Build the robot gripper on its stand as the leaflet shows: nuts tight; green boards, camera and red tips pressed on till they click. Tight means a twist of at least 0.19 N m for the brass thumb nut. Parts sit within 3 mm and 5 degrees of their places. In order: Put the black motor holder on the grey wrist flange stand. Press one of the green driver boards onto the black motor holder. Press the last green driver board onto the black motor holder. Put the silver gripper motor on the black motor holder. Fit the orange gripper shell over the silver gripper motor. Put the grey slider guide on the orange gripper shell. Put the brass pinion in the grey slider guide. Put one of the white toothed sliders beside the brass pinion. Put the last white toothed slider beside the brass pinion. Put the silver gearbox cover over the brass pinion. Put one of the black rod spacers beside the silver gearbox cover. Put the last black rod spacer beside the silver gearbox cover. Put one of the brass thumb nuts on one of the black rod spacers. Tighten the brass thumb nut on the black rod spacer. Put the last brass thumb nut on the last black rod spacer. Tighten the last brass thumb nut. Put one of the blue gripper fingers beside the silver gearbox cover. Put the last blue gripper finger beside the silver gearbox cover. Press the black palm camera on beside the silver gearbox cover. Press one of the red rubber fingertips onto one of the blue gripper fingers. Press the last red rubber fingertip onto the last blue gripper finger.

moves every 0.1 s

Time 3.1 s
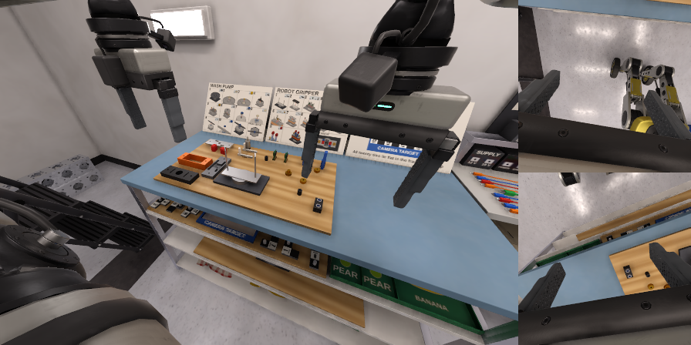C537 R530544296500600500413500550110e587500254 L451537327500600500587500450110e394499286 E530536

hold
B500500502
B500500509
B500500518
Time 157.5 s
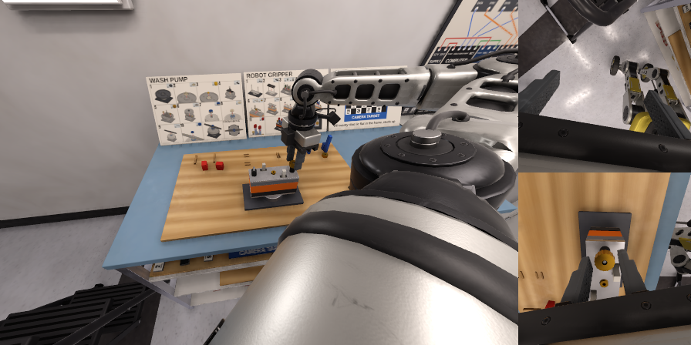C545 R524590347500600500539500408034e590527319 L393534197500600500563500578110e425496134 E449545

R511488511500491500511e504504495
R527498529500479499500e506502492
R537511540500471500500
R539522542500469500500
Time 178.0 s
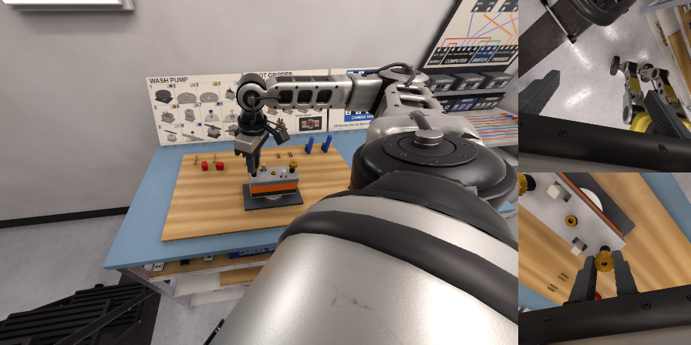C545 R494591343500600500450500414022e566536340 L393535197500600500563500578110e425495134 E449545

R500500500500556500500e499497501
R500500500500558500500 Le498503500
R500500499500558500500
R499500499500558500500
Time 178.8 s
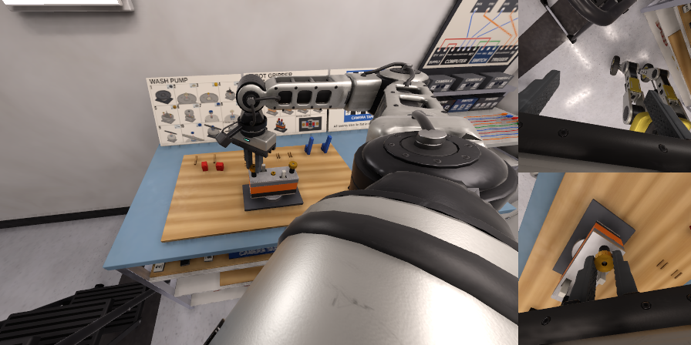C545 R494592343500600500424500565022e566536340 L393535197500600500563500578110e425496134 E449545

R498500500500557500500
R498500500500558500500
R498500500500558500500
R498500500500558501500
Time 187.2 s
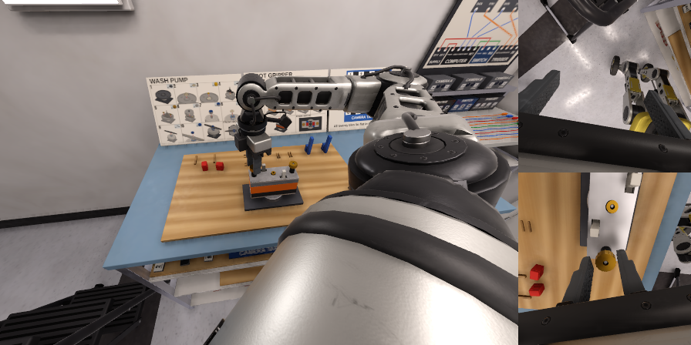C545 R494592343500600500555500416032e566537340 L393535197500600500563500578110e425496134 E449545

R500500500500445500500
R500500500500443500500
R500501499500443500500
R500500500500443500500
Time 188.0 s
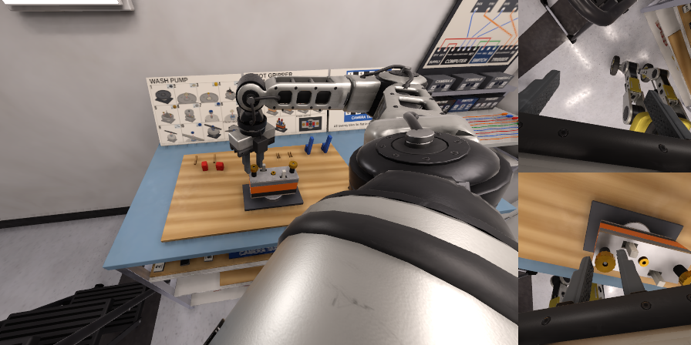C545 R494592343500600500575500567032e566537340 L393535197500600500563500578110e425496134 E449545

R500500500500443500500
R500500500500443500500
R500500499500443500500
R500500499500443500500e500497501
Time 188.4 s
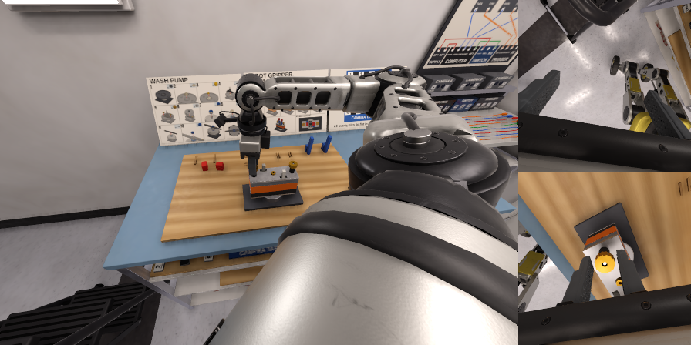C545 R494592342500600500498500600032e566537340 L393535197500600500563500578110e425496134 E449545

R500500500500443500500
R500500500500444500500
R501500500500444500500
R500500500500443500500
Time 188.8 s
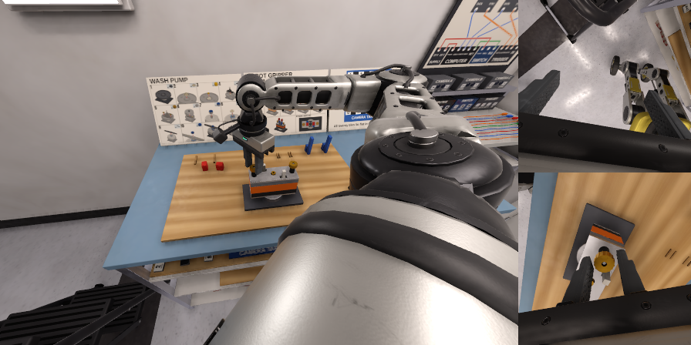C545 R494592342500600500423500564032e566537340 L393535197500600500563500578110e425496134 E449545

R500500500500443500500
R500500500500447500480
R500500500499468500500
R500500500500494500500
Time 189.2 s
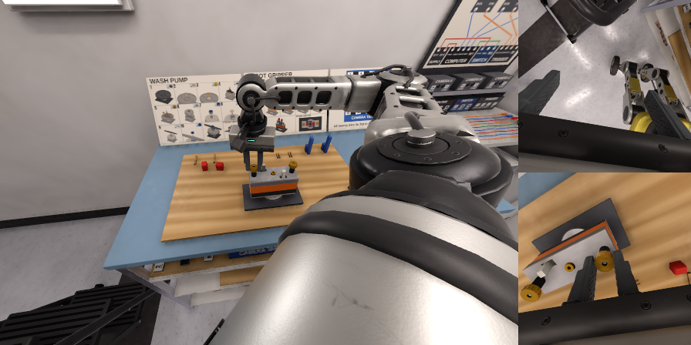C545 R494592342500600500400500509023e566537340 L393535197500600500563500578110e425496134 E449545

R499500500500523500500
R499500500500546500500
R499500500500555500500
R499500500500556500500
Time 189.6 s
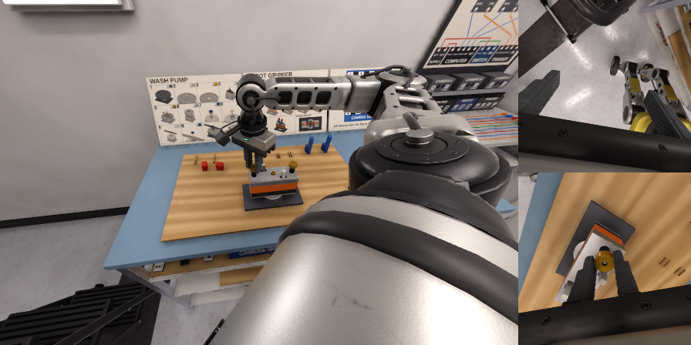C545 R494592342500600500427500569023e566537340 L393535197500600500563500578110e425496134 E449545

R499500500500556500500e500498501
R499500500500557500500
R499500501500557500500
R499500501500556500500
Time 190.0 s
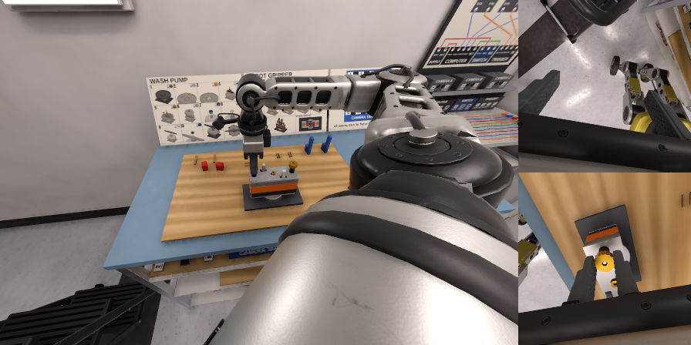C545 R494592343500600500504500600023e566537340 L393535197500600500563500578110e425496134 E449545

R499500501500556500500
R499500501500556500500
R499500501501557500500
R499500501501557500500
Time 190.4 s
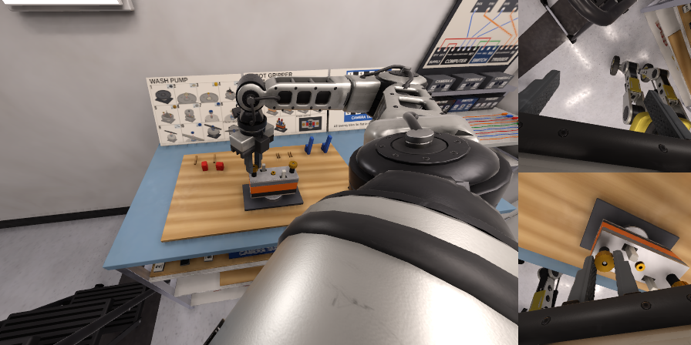C545 R494592343500600500578500562023e566537340 L393535197500600500563500578110e425496134 E449545

R499500500501556500500
R499500500500556500500
R500500500500556501500e501495501
R500499500500552501500
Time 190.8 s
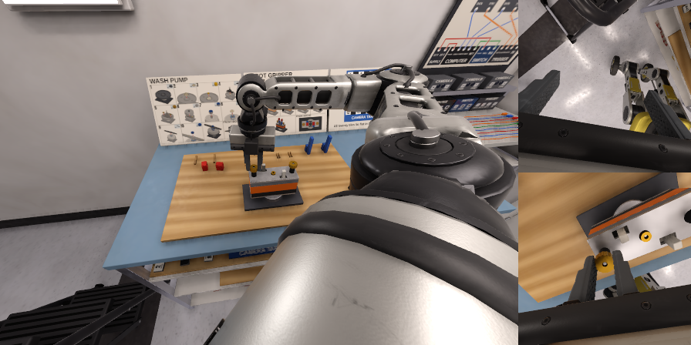C545 R494592343500600500599500484022e566537340 L393535197500600500563500578110e425496134 E449545

R499499500500533500500
R499499500500512500500
hold
hold
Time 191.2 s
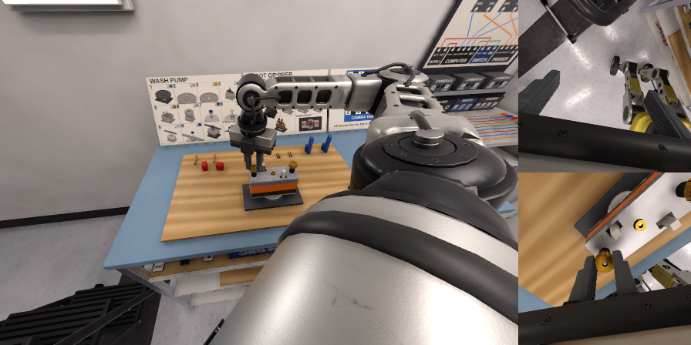C545 R494592343500600500594500465022e566536340 L393535197500600500563500578110e425496134 E449545

R499499500500514500500
R499499499500526500500
R499499499500531501500
R499499500500529501500
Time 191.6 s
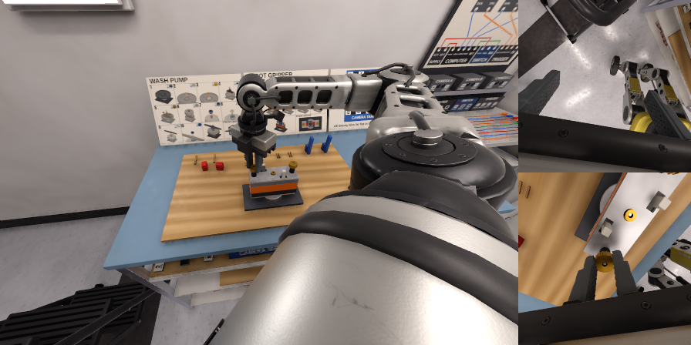C545 R494592343500600500572500431022e566536339 L393535197500600500563500578110e425496134 E449545

R499499500500519500500
hold
hold
hold
R499499500500501501511
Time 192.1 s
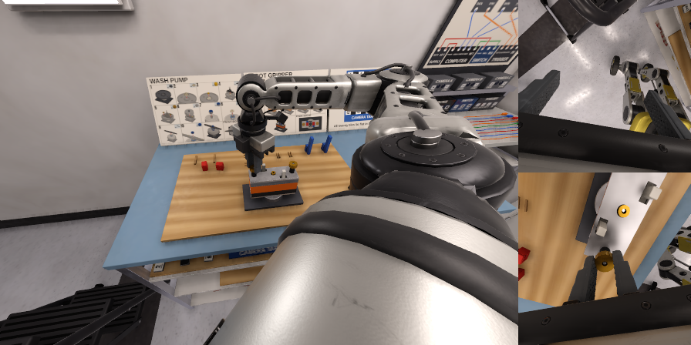C545 R494592343500600500568500427022e566536340 L393535197500600500563500578110e425496134 E449545

hold
R500500500
hold
R501496501
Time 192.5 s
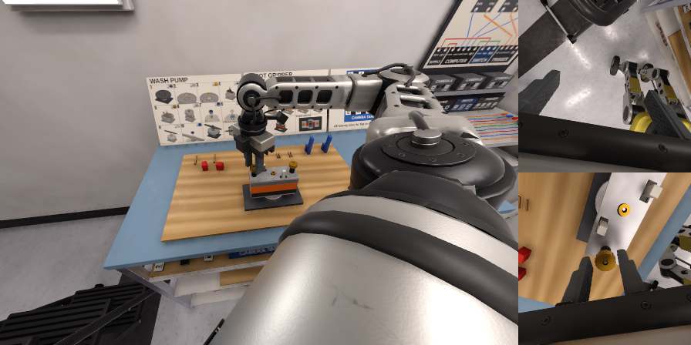C545 R494591343500600500567500426033e567536339 L393535197500600500563500578110e425496134 E449545

R502488501
R511486511500503499506
R526492527500508499500
R538500539500511500500
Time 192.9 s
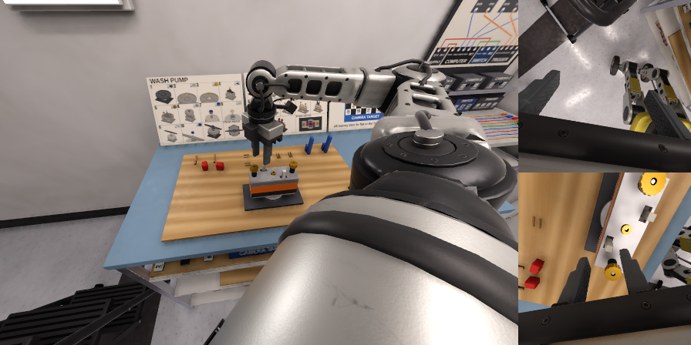C545 R502587351500600500561500421039e571535337 L393535197500600500563500578110e425496134 E449545

R543507543500512500500
R543510543500512500500
R542510543500512500500
R542510544501512500500
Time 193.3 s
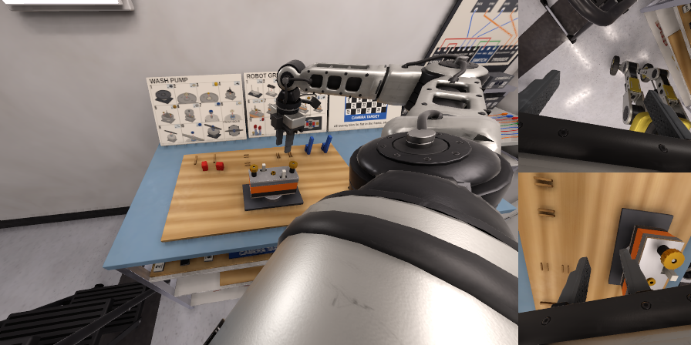C545 R521591370500600499546500411039e580531331 L393535197500600500563500578110e425496134 E449545

R542510544501512500500
R542510543501513500500
R542511543500513499500
R542511544500512499500
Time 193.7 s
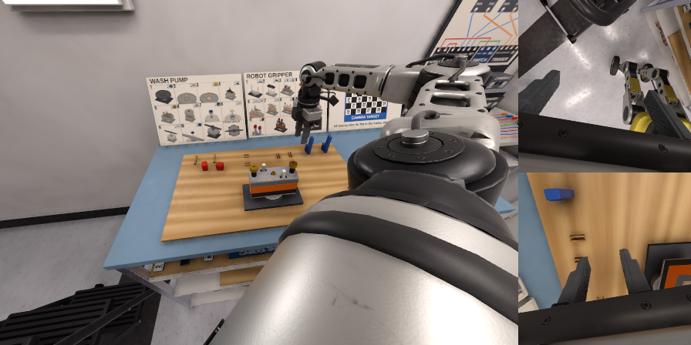C545 R539596389500600499528499404039e580531330 L393535197500600500563500578110e425496134 E449545

R542511543501512500500
R536509537501511500500
R526507528501508499500
R515505518501504499500
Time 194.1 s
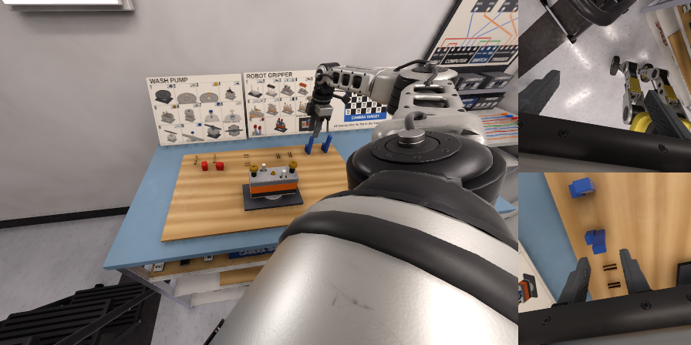C545 R553599404500600500514500401039e574534335 L393535197500600500563500578110e425496134 E449545

hold
R500500502
R499500500500500500500
R499500500
hold
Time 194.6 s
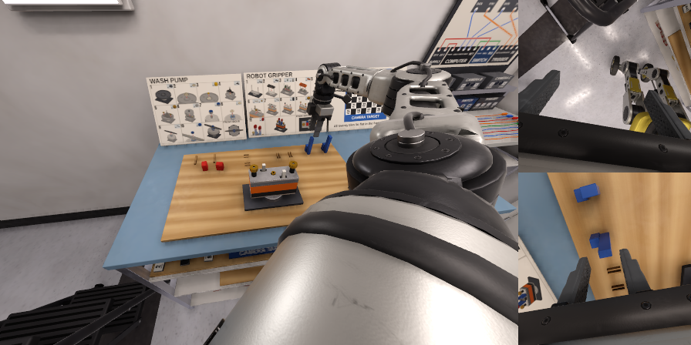C545 R554599405500600500514500401039e573535336 L393535197500600500563500578110e425496134 E449545

R499504500
R498512500
R498520500
R499524500
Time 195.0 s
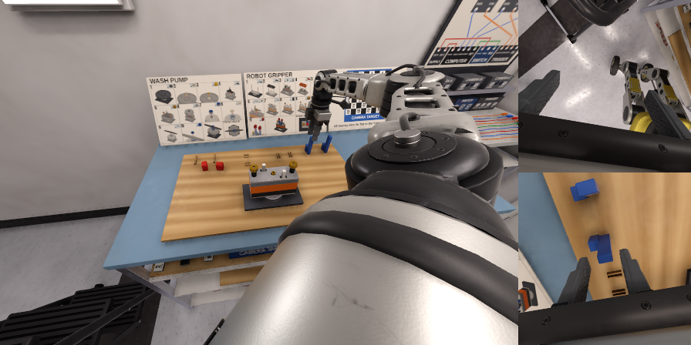C545 R553606405500600500514500401039e572536336 L393535197500600500563500578110e425496134 E449545

R500521500
R500513500
R500506500
hold
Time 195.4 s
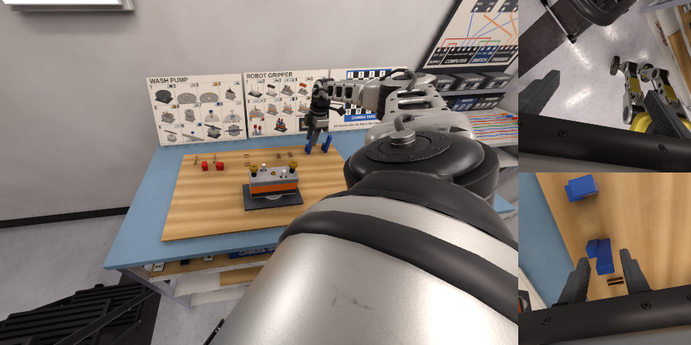C545 R553611405500600500514500401039e571538337 L393535197500600500563500578110e425496134 E449545

hold
R500499500500499500461
hold
R500500500500500500500
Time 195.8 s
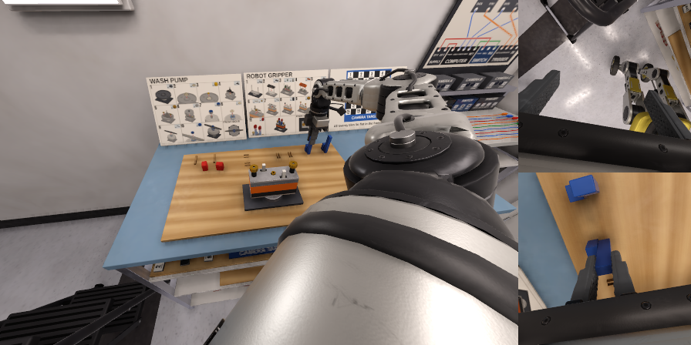C545 R553611405500600500514500401018e571538337 L393535197500600500563500578110e425496134 E449545

hold
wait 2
R500486500
R499473498500497500500
R494468489500484500500
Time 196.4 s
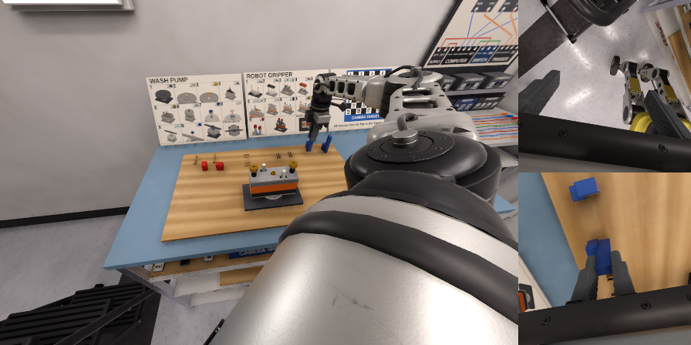C545 R553605404500600500516500401018e572536336 L393535197500600500563500578110e425496134 E449545

R488470479500469500500
R484474474500460500500
R483479472499457500500e517493487
R483481472499456500500e515496488
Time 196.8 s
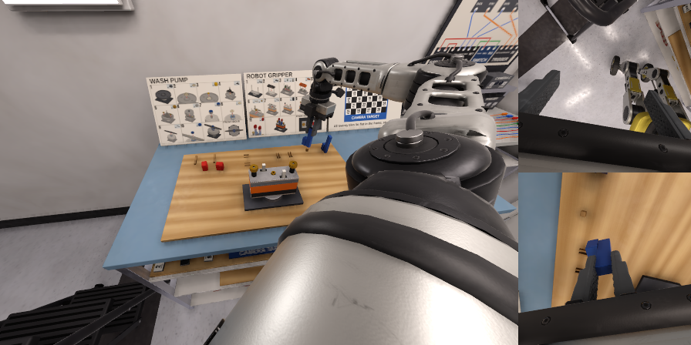C545 R547593394500600501566500424018e580531330 L393534197500600500563500578110e425496134 E449545

R483482472499455500500
R483482471499455500500
R483482471499456500500
R483481472499457501500
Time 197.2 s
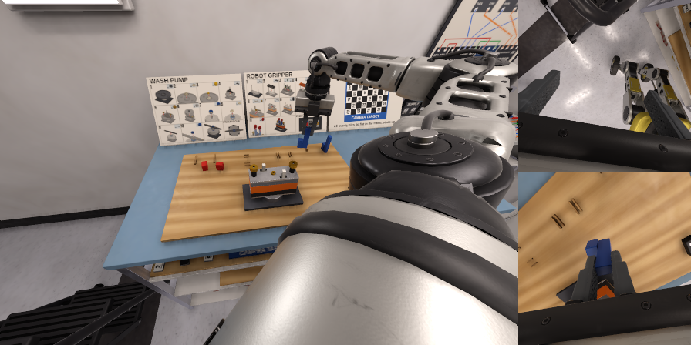C545 R540585381501600500598499483018e585529325 L393535197500600500563500578110e425496134 E449545

R483481472499456501500
R483481472500456500500
R483482472500456500500e503502497
R483482472499456500500e502503498
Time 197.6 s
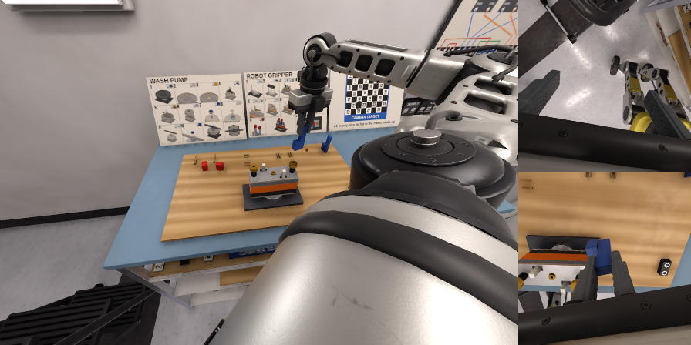C545 R532577369500600501588499548018e588528323 L393535197500600500563500578110e425496134 E449545

R483482472499456500500e500501500
R483487471499456500500e499501501
R483492472499457500500e499503502
R483496472499457500500
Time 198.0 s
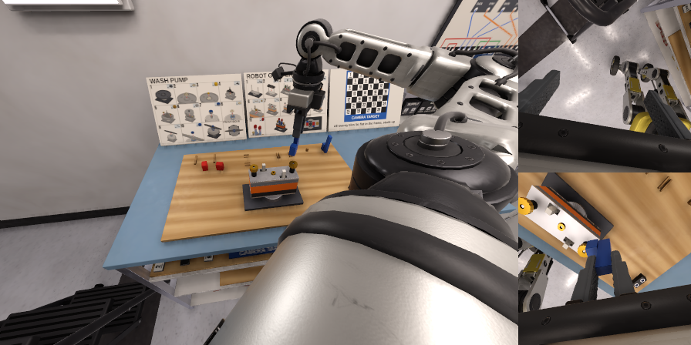C545 R525571356500600500539500592018e588529323 L393535197500600500563500578110e425496134 E449545

R483499473500458500500
R487503478500466500500
R491506485499477501500
R495505493499488501500
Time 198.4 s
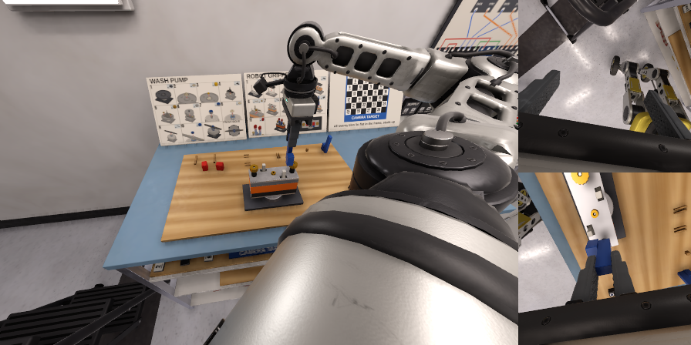C545 R519572347500600500489500599018e587529324 L393535197500600500563500578110e425496134 E449545

R499502498
hold
hold
R494502499
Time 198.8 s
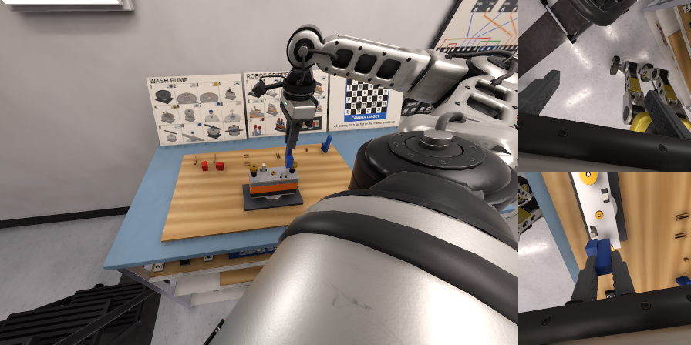C545 R519573346500600500486500599018e587529324 L393535197500600500563500578110e425496134 E449545

R490504498
R492507498
R497508499
R500507500
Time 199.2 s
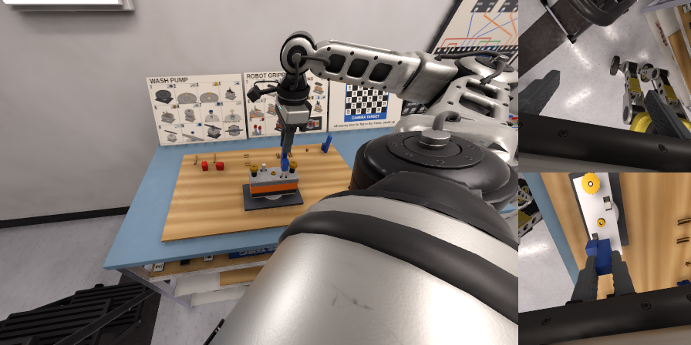C545 R516575345500600500486500599018e585529326 L393535197500600500563500578110e425496134 E449545

R501506501
R500506501
R500506500
hold
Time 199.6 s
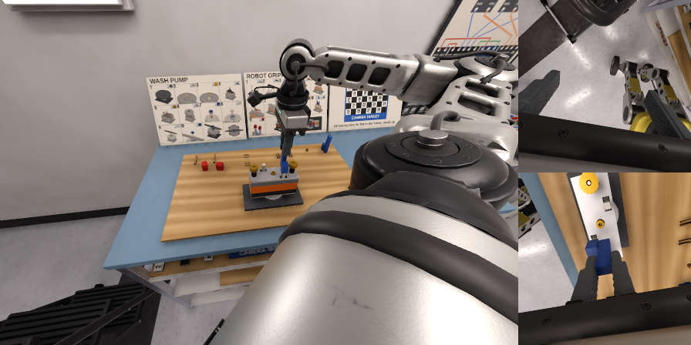C545 R516578346500600500486500599018e585529325 L393535197500600500563500578110e425496134 E449545

hold
hold
R500508500
R500515501
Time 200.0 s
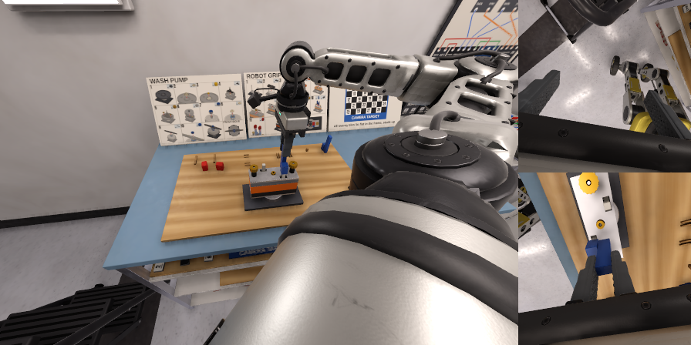C545 R516580345500600500486500599018e585529325 L393535197500600500563500578110e425496134 E449545

R500513501
R500507500
R500503500
hold
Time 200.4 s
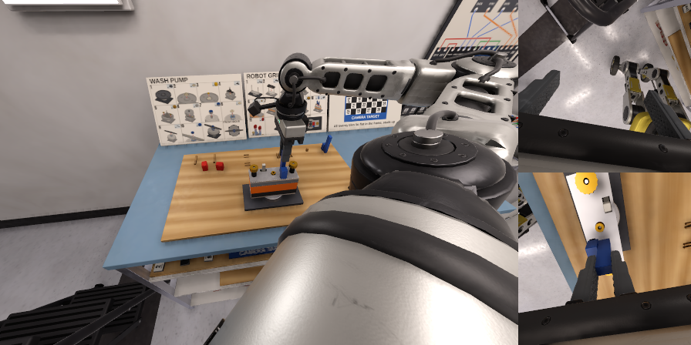C545 R516583346500600500486500599018e585529325 L393535197500600500563500578110e425496134 E449545

hold
R500501500500500499510
hold
hold
